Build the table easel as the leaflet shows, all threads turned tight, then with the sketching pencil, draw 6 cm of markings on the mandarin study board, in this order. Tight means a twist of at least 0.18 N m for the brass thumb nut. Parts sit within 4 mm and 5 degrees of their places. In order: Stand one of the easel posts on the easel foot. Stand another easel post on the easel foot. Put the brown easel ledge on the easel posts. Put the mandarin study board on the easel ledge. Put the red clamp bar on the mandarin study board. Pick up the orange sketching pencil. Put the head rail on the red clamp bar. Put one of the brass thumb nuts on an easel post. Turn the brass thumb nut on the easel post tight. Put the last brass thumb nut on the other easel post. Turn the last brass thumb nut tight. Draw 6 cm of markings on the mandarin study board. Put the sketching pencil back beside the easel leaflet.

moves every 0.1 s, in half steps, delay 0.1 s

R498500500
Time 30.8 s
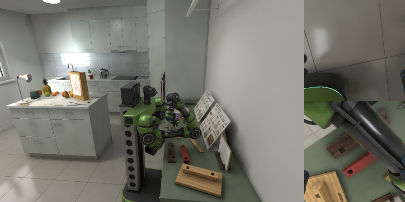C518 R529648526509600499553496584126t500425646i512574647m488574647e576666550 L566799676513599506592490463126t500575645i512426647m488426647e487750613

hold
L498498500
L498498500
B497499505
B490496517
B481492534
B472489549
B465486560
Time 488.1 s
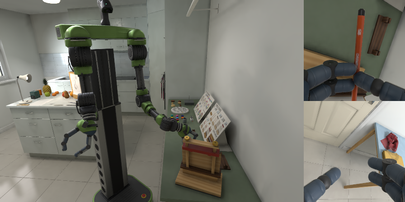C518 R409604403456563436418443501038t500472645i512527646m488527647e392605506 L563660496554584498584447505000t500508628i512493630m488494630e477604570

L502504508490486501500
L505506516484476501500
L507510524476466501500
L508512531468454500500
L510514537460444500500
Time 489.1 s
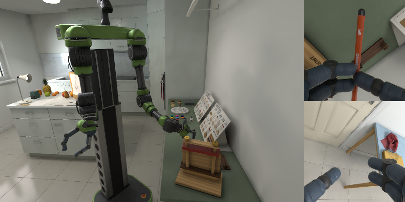C518 R409604403456563436418443501038t500472645i512527646m488527647e392605506 L566664505557582495564460566000t500508628i512493630m488494630e479603568

L514514541454432493500
L514514541454432493500
L514514539456430494500
L514516541456430494500
L512518539456430494500
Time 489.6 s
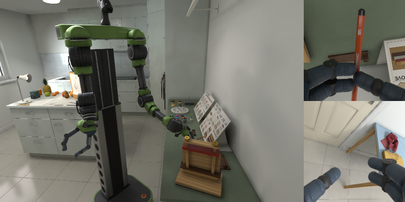C518 R409604403456563436418443501038t500472645i512527646m488527647e392605506 L570668514563577498516489598000t500508628i512493630m488494630e483602565

L512516539456432494500
L512518537456432496500
L512518537456430496500
L512518537456430494500
L512516537458430494500
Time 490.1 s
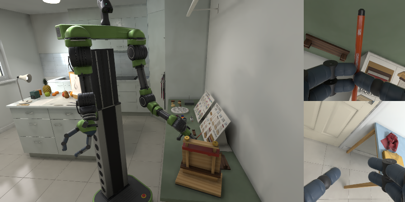C518 R409604403456563436418443501038t500472645i512527646m488527647e392605506 L573672522566575506468521592000t500508628i512493630m488494630e487602564

L512516537458430494500
L512516535460430494500
L512516535460428492500
L512516537460428492500
L512516537463428490500
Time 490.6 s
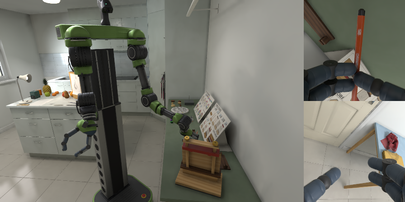C518 R409604403456563436418443501038t500472645i512527646m488527647e392605506 L576675529564575516434544560000t500508628i512493630m488494630e490601565

L512514537463428490500
L512514537463428490500
L512514537463428490500
L512514537464426490500
L512514535464426490500
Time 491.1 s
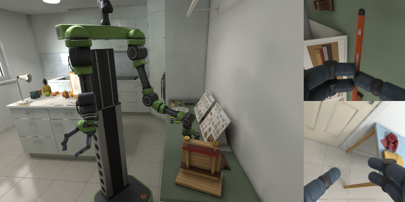C518 R409604403456563436418443501038t500472645i512527646m488527647e392605506 L579679537557577529420560500000t500508628i512493630m488494630e492601568

L512514533464426490500
L512514533464428490500
L512512533464428490500
L512512533466426490500
L512512533466426490500
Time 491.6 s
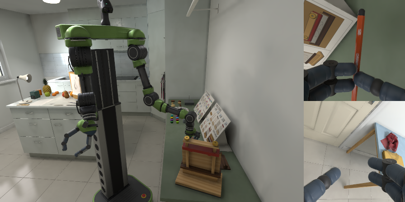C518 R409604403456563436418443501038t500472645i512527646m488527647e392605506 L581682543546581536436559451000t500508628i512493630m488494630e493601571

L512512533466426490500
L512512533466426490500
L512512533466426492500
L512512533468426492500
L510512533468426492500
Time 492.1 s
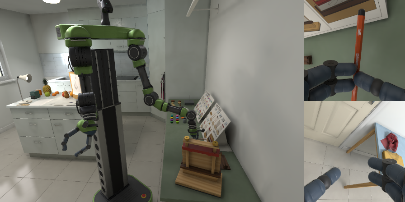C518 R409604403456563436418443501038t500472645i512527646m488527647e392605506 L584685550530588537481543412000t500508628i512493630m488494630e493602575

L510512535468424492500
L510514535468424492500
L510514537470424492500
L510516537470424494500
L508516536470424494500
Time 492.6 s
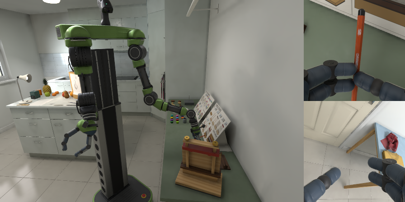C518 R409604403456563436418443501038t500472645i512527646m488527647e392605506 L586688557516594529534522409000t500508628i512493630m488494630e492602578

L508516536468424494500
L508516536468426492500
L510514537468426492500
L510514537468428492500
L508514533470436492500
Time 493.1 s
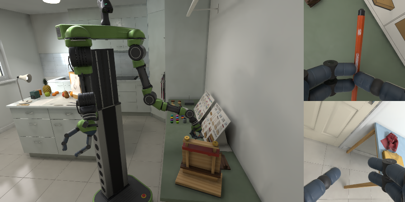C518 R409604403456563436418443501038t500472645i512527646m488527647e392605506 L588692564508599512578502437000t500508628i512493630m488494630e491603580

L508512529474446493500
L507508520480460493500
L505504514486472495500
L502502508492484498500
hold
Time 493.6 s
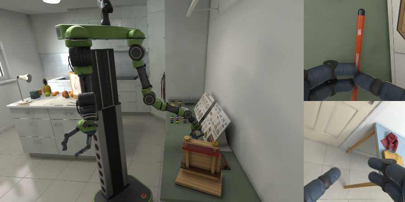C518 R409604403456563436418443501038t500472645i512527646m488527647e392605506 L590694569510599499594490466000t500508628i512493630m488494630e490603581

hold
hold
hold
hold
hold
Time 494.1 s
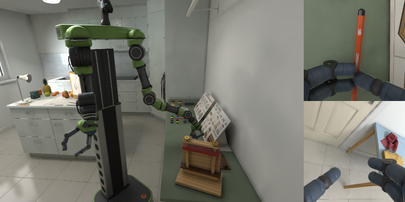C518 R409604403456563436418443501038t500472645i512527646m488527647e392605506 L590694569510599499594490468000t500508628i512493630m488494630e490603581

hold
hold
L498506502502500504500
L498516502502500508500
L498530500501500514500
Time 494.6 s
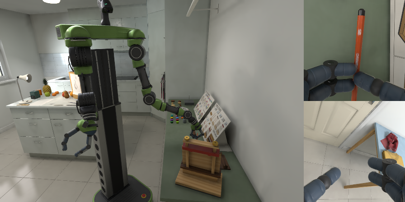C518 R409604403456563436418443501038t500472645i512527646m488527647e392605506 L590695569509600499594491468000t500508628i512493630m488494630e491603581

L498538500501500516500
L500538500501500514500
L498532502
L498522502502500504500
L498514502
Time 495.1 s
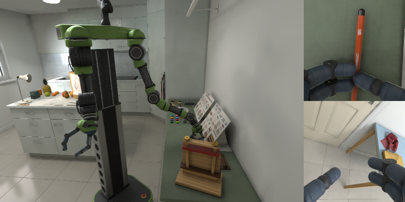C518 R409604403456562436418443501038t500472645i512527646m488527647e392605506 L590702569500600500595500468000t500508628i512493630m488494630e500600581

L498508500
hold
L498500500
hold
hold
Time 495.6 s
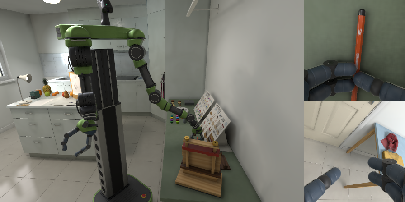C518 R409604403456563436418443501038t500472645i512527646m488527647e392605506 L590704569500600500595500468000t500508628i512493630m488494630e501600580

hold
hold
L496500500
hold
hold
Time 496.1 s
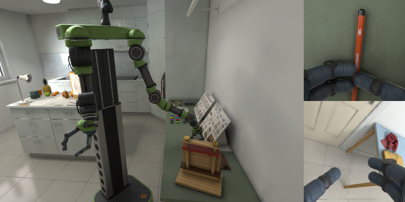C518 R409604403456563436418443501038t500472645i512527646m488527647e392605506 L589704569500600500595500468000t500508628i512493630m488494630e501600580

hold
hold
Lt500492498i500516483m500516483
Lt500496499i500508493m500508493
Lt500501500i500499500m500499500
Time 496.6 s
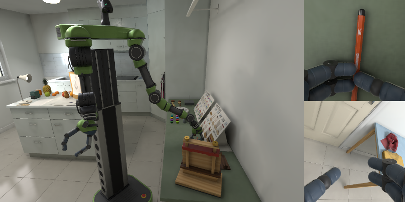C518 R409604403456563436418443501038t500472645i512527646m488527647e392605506 L589704569500600500595500468000t500508628i512493630m488494630e501600580

Lt500502500i500498500m500498500
Lt500504500i500497500m500497500
Lt500504501i500496500m500496500
Lt500509501i500492500m500492500
Lt500507501
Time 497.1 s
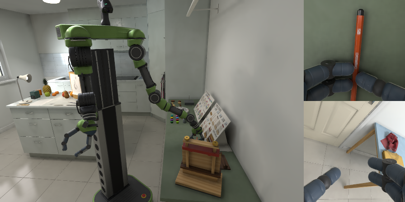C518 R409604403456563436418443501038t500472645i512527646m488527647e392605506 L589704569500600501595500468004t500511628i512490630m488491630e501600580

Lt500506501
Lt500504502i500497501m500497501
Lt500503502
L500492500t500503502
L500482500
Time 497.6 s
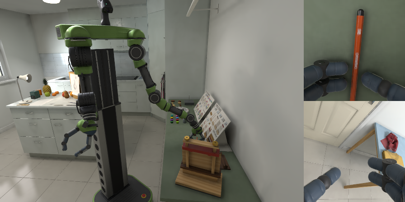C518 R409604403456563436418443501038t500472645i512527646m488527647e392605506 L589704569500600501595500468018t500518629i512483631m488484631e501600580

L500458500498500496500
L498430500499500490500t500499500
L494408502495500476500
L492394502494500460500t500498499
L490388503491500443500
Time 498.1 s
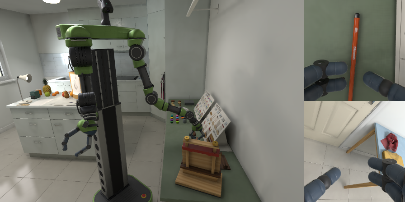C518 R409604403456562436418443501038t500472645i512527646m488527647e392605506 L590692569508600499595492468019t500519630i512483631m488483631e487604582

L490386501492500433500
L490398503493500440500
L494418502497498452500
L496446502498498468500
hold
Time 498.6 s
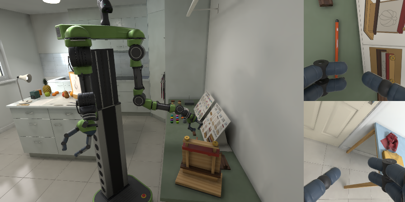C518 R409604403456563436418443501038t500472645i512527646m488527647e392605506 L589672569545589495584455469018t500518629i512483631m488483631e466605583

hold
L500496502
hold
hold
hold
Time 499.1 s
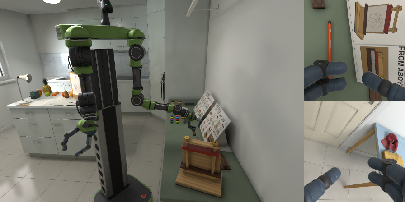C518 R409604403456563436418443501038t500472645i512527646m488527647e392605506 L589669569550587495582451470018t500518629i512483631m488483631e464605583

hold
hold
hold
hold
hold
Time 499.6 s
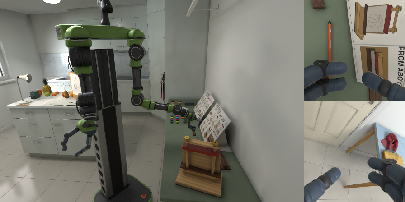C518 R409604403456563436418443501038t500472645i512527646m488527647e392605506 L589669569550587495582451470018t500518629i512483631m488483631e464605584

hold
hold
hold
hold
hold
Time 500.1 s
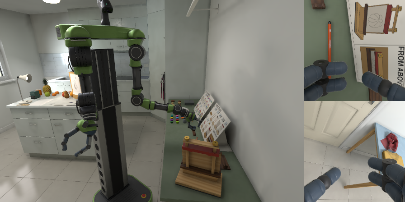C518 R409604403456563436418443501038t500472645i512527646m488527647e392605506 L589669569550587495582451470018t500518629i512483631m488483631e464605584

hold
hold
hold
hold
hold
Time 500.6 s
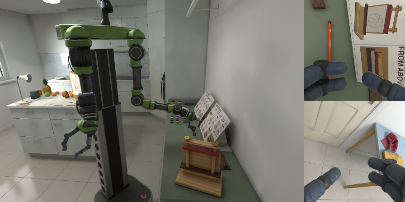C518 R409604403456563436418443501038t500472645i512527646m488527647e392605506 L589669569550587495582451470018t500518629i512483631m488483631e464605584

hold
hold
hold
hold
hold
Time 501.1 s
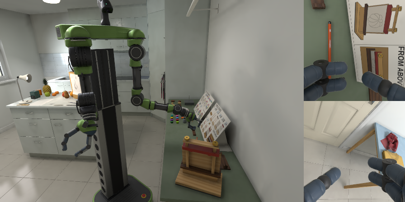C518 R409604403456563436418443501038t500472645i512527646m488527647e392605506 L589669569550587495582451470018t500518629i512483631m488483631e464605584

hold
hold
hold
hold
hold
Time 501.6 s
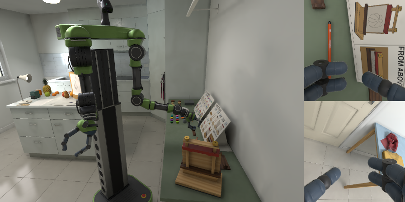C518 R409604403456563436418443501038t500472645i512527646m488527647e392605506 L589669569550587495582451470018t500518629i512483631m488483631e464605584

hold
hold
hold
hold
hold
